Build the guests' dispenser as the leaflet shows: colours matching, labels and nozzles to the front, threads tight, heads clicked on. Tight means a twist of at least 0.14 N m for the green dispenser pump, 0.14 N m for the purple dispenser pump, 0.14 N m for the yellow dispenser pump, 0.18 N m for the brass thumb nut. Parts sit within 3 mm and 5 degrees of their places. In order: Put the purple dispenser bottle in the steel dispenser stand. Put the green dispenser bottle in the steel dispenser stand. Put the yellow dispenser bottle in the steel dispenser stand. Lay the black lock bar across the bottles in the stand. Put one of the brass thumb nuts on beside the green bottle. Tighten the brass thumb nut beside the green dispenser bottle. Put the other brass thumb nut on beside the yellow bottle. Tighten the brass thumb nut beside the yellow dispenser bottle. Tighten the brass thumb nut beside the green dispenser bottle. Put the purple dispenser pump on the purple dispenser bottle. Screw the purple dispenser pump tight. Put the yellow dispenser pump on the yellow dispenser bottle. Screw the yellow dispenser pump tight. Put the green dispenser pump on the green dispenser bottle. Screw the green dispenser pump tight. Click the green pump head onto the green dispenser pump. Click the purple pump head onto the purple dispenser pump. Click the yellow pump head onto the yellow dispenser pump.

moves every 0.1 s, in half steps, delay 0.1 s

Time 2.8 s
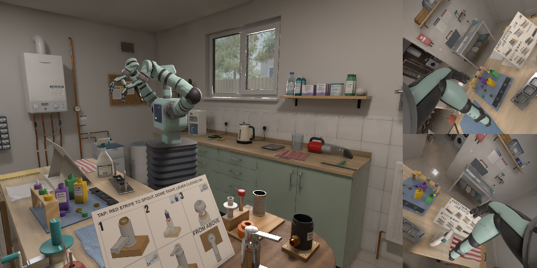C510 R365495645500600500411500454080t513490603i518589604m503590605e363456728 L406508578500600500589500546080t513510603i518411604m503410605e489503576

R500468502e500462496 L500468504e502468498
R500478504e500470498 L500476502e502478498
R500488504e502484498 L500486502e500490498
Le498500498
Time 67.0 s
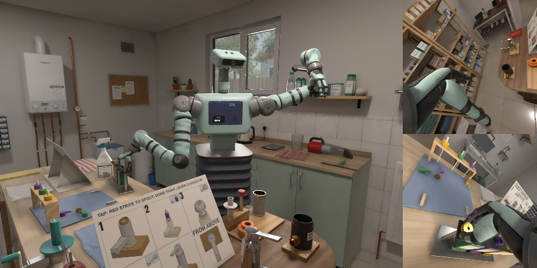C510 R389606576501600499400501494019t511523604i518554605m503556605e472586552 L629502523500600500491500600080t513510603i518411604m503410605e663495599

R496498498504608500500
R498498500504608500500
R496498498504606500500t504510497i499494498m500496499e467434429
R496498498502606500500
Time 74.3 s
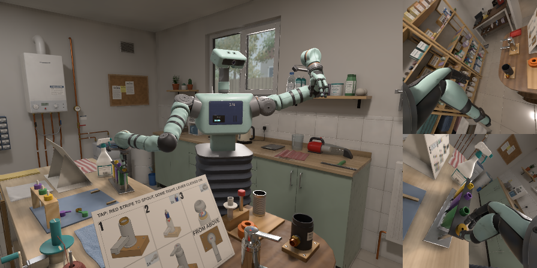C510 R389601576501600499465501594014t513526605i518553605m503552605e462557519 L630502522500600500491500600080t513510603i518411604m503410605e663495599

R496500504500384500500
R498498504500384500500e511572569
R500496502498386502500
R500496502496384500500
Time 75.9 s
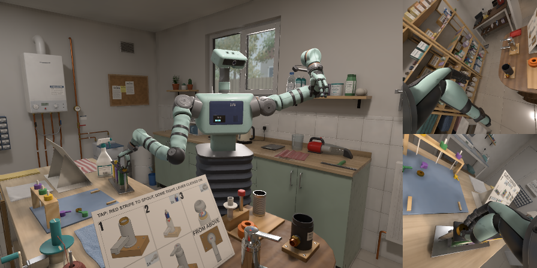C510 R389603577500600499404500529012t512526604i518552605m503550604e469570529 L630502523500600500491500600080t513510603i518411604m503410605e663495599

R496516498500614498500m500503504e477418434
R496516496500614498500i499500500m500504504e457428454
R496516496502614500500t501501501e437432468
R494516497502614500500m500505504e418434482
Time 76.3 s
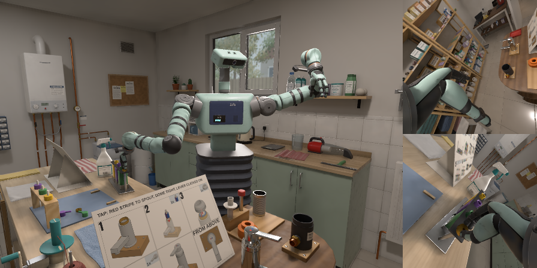C510 R389603577500600499451501587012t512526604i518552605m503550604e463556519 L630502523500600500491500600080t513510603i518411604m503410605e663495599

R494516497500616500500t502502500m500506504e401438500
R494518499500616500500m500506504
R492518499500606500500i501500500m500506504
R492516499498566500500m500507504
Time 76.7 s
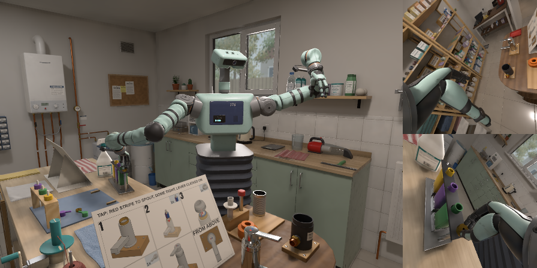C510 R389603577500600500536500593012t512527605i517552605m504550604e442541518 L630502523500600500491500600080t513510603i518411604m503410605e663495599

R492516501498524500500
Rm500507504
hold
R494514499
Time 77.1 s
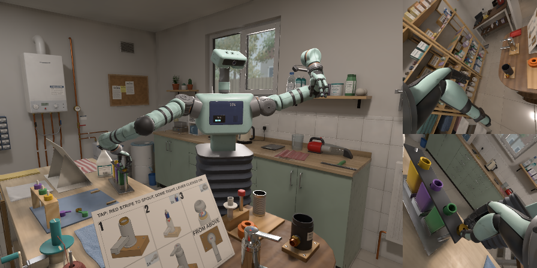C510 R389603577501600500561499579011t512527605i518552605m504551604e433536520 L630502523500600500491500600080t513510603i518411604m503410605e663495599

R494500501
R496486500500494502500t502500500m500508505
R498486502500458502500t500499500
R500494502500420500500t499499500m500499499
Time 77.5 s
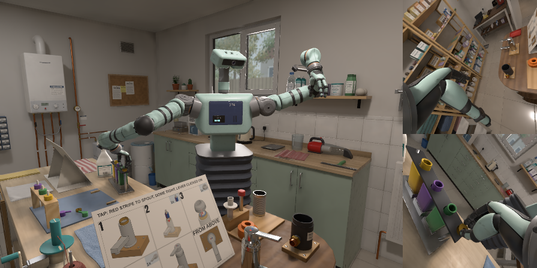C510 R389602577500600500560500580014t514528605i518552605m504556608e435536520 L629502523500600500491500600080t513510603i518411604m503410605e663495599

R504496500500404500500m500495497
R506494499500398502500m500494497
R504494500500398502500m500496498
R500496502500400500500e574556513
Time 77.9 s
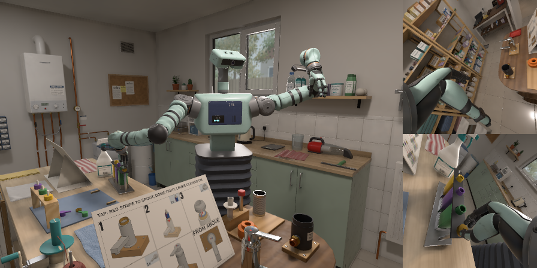C510 R389602577500600500495500600013t513527605i518552605m504554607e453546515 L629502523500600500491500600080t513510603i518411604m503410605e663495599

R498500504500400500500
R496500502500400502500e548570540
R496500502498400502500
R498498502498398500500
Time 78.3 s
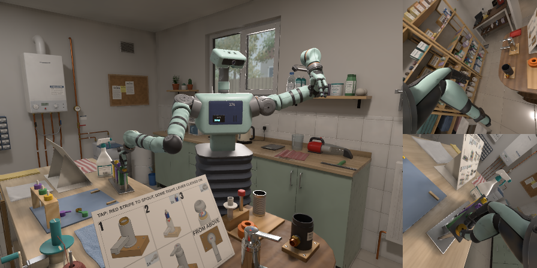C510 R389601576500600500427500568012t513527605i518552605m504552606e467560521 L630502523500600500491500600080t513510603i518411604m503410605e663495599

R500496502498398500500
R500498502498398500500
R500498502498398500500
R498500504498406500500
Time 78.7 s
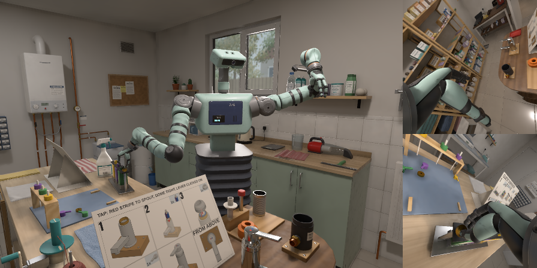C510 R389601576500600501400500497012t513527605i518552605m504552606e465573532 L630502523500600500491500600080t513510603i518411604m503410605e663495599

R494516505498442498500
R492528501496488498500
R496520498496546498500
R498516498498592498500
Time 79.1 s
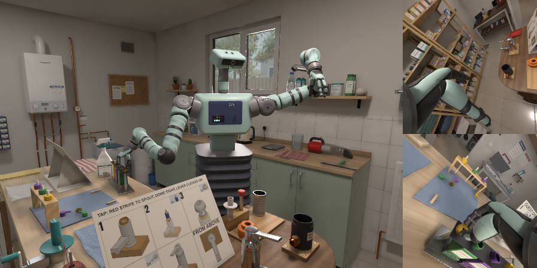C510 R389603577499600501411500455013t513526605i518552605m504552605e456576539 L629502523500600500491500600080t513510603i518411604m503410605e663495599

R496516496500612500500
R494516497502616500500
R492516499502616500500
R492516499502616500500t503498501m500499499
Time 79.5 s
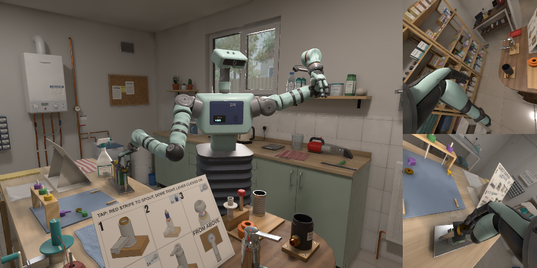C510 R389604577500600499405501531012t511528604i518553606m504553606e467568527 L631502523500600500491500600080t513510603i518411604m503410605e663495599

R494516499502616500500e457406446
R494516499502614500500t504498501i499499499e441420468
R492516499502614500500t505498501m500498499e427436489
R492516499502616500500t504498501m500499499e414450508
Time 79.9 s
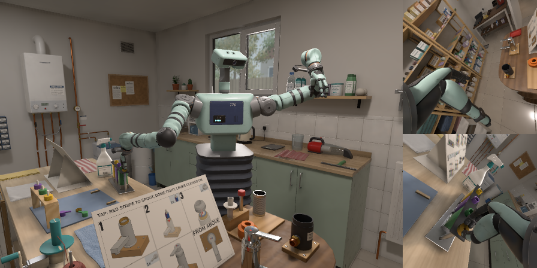C510 R389604577500600499463501593012t510528604i518552605m504553605e457547515 L630502523500600500491500600080t513510603i518411604m503410605e663495599

R492516501502616500500t503502500i500496499m500498499
R494512501502608500500t503507498i500493498m500496499
R496498500502568500500t504513496i500489497m500494498
R498484500502516500500t504514496i499489497
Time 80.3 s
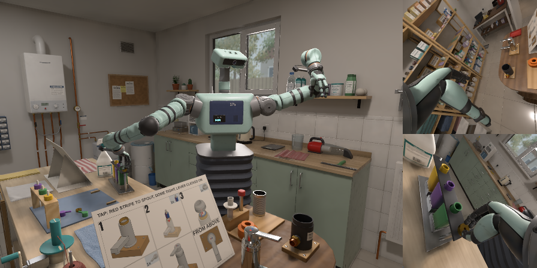C510 R389604577500600500546501589012t510529603i518552605m503554605e437535518 L630502523500600500491500600080t513510603i518411604m503410605e663495599

R498482500500456500500t504513496
R502490498500408500500t501492503i500504502m500500501
R506494497500390500500i501507502m500503502
R506494499500386500500
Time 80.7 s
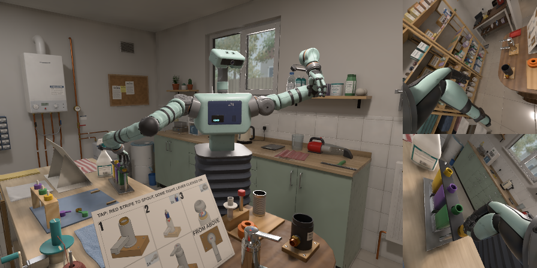C510 R388602576500600499510501599002t513534603i517548605m503550604e450540514 L629502523500600500491500600080t513510603i518411604m503410605e663495599

R502496502500386502500
R500498504500386502500e568568515
R499498506500386502500t500499500
R496498504500386502500e529594553
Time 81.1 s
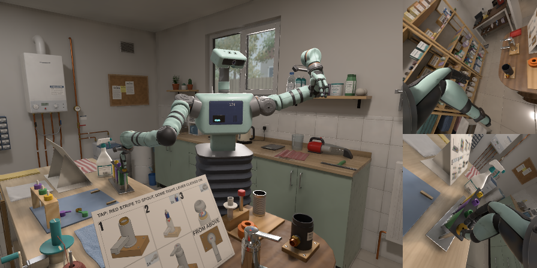C510 R389602576501600500439501579012t513527605i518552605m503552605e462549515 L630502523500600500491500600080t513510603i518411604m503410605e663495599

R496498502498386500500
R500498502498384500500
R500498502496384500500
R498500502496392500500
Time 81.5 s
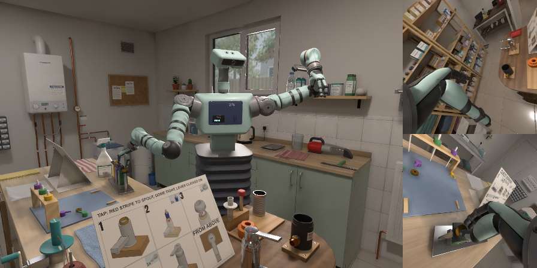C510 R389602576501600501400501492012t513527604i518552605m503552605e459570530 L629502523500600500491500600080t513510603i518411604m503410605e663495599

R496514504498434500500
R494526503498486500500
R496518498498546498500
R496516498498592498500
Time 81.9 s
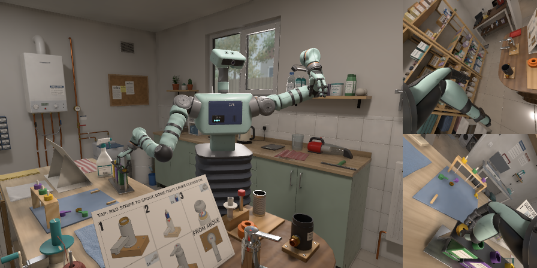C510 R389604577499600501410500456013t513527604i518552605m503552605e453572534 L629502523500600500491500600080t513510603i518411604m503410605e663495599

R494516499498612500500i500499500
R494516497500616500500e540432434
R494516499502616500500i499499500e509408429
R494516499502616500500i499499500e478394438
